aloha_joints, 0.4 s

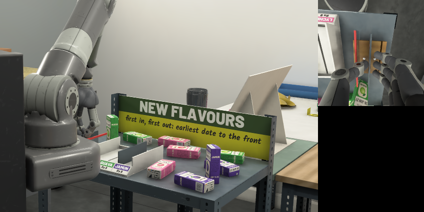R joints -33 49 27 83 -40 62 -59, 458 504 73, -1 3 -100, -31 95 3, 11, tips 0 -19 175, 30 16 178, 0 16 178, -30 16 178. Torso joints 884. Base. Camera -526 -1129 560, 62 76 -20, 78 -63 3
[-0.579, 0.850, 0.479, 1.445, -0.704, 1.087, -1.025, 0.07, 0.000, -0.019, 0.175, 0.030, 0.016, 0.178, 0.000, 0.016, 0.178, -0.030, 0.016, 0.178, 0.884, 0.000, 0.000, 0.000]

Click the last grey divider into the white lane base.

[-0.576, 0.849, 0.479, 1.448, -0.703, 1.084, -1.026, 0.02, 0.000, -0.015, 0.175, 0.030, 0.011, 0.178, 0.000, 0.011, 0.178, -0.030, 0.011, 0.178, 0.884, 0.000, 0.000, 0.000]
